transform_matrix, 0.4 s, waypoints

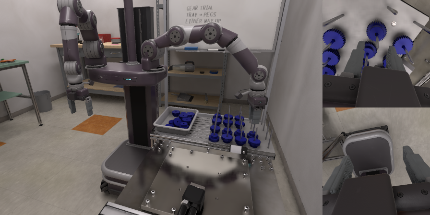R 333 -106 131, 0 0 -100, 0 -100 0, 94. L 112 722 102, -1 6 -100, 97 25 0, 42. Base. Camera 1045 582 524, -87 -31 -39, -33 94 -2
right matrix: 1.000 0.000 -0.002 0.333 0.000 -1.000 -0.002 -0.106 -0.002 0.002 -1.000 0.131; gripper: 0.094
left matrix: -0.253 0.967 -0.012 0.112 0.966 0.253 0.058 0.722 0.059 0.004 -0.998 0.102; gripper: 0.042
base: 0.000 0.000 0.000

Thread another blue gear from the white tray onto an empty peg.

right matrix: 1.000 0.000 -0.001 0.332 0.000 -1.000 -0.001 -0.106 -0.001 0.001 -1.000 0.131
left matrix: -0.438 0.899 -0.010 0.125 0.898 0.438 0.036 0.631 0.037 0.007 -0.999 0.125
